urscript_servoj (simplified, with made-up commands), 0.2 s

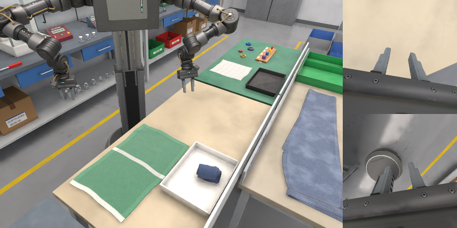R joints 75 59 -105 120 -69 -20 -27, 367 -371 994, 0 0 -100, -8 -100 0, 36. L joints 73 45 -114 125 -62 -50 -11, 406 287 975, 35 3 -94, 9 -100 0, 40. Torso joints 944. Base. Camera 1492 -147 1692, -76 23 -61, 27 96 3
right: servoj([1.3027, 1.0345, -1.8338, 2.0960, -1.1993, -0.3530, -0.4749])
right: rq_move(172)
left: servoj([1.2797, 0.7814, -1.9919, 2.1879, -1.0752, -0.8705, -0.1966])
left: rq_move(163)
set_torso([0.944])
set_base([0.000, 0.000, 0.0000])

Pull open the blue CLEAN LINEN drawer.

right: servoj([1.2995, 1.0389, -1.8336, 2.0878, -1.1929, -0.3494, -0.4888])
left: servoj([1.2826, 0.7723, -1.9925, 2.1839, -1.0837, -0.8662, -0.1855])
set_base([0.054, -0.003, -0.1051])
